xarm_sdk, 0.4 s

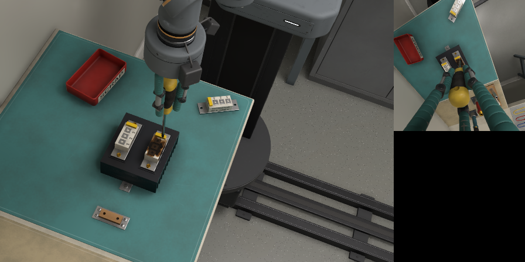R 514 -72 1071, -1 0 -100, -28 96 1, 28. Base. Camera 1113 77 1915, -55 -7 -83, -33 93 14
arm.set_servo_cartesian([514.2, -72.4, 1070.7, 179.7, -0.4, -163.5])
arm.set_gripper_position(188)
base.move(0.0, 0.0, 0.0)

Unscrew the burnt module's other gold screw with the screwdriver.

arm.set_servo_cartesian([528.8, -72.3, 1070.4, 180.1, -0.1, -209.4])
arm.set_gripper_position(131)
base.move(0.0, -0.1, 0.0)
